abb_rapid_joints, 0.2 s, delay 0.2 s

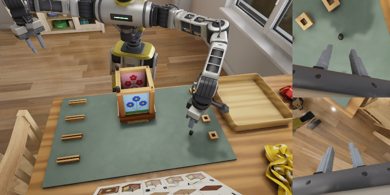R joints 111 71 -86 111 -75 110 -24, 369 -330 283, 1 0 -100, 91 -41 1, 34. L joints 103 57 -115 70 -78 79 76, 507 428 117, 0 0 -100, 91 -41 0, 40. Torso joints 412. Base. Camera 942 319 732, -64 -15 -75, -22 98 0
T_ROB_R: MoveAbsJ [110.9,71.2,-85.7,110.8,-74.9,109.8,-23.5], vmax, fine, tool0;
T_ROB_R: g_MoveTo 34.2;
T_ROB_L: MoveAbsJ [103.0,56.8,-115.4,70.3,-78.4,79.1,76.4], vmax, fine, tool0;
T_ROB_L: g_MoveTo 40.2;
Set_torso [412.2];
Set_base [0.0,0.0,0.0];

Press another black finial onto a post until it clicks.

T_ROB_L: MoveAbsJ [98.5,56.1,-118.0,68.1,-77.3,72.4,75.0], vmax, fine, tool0;
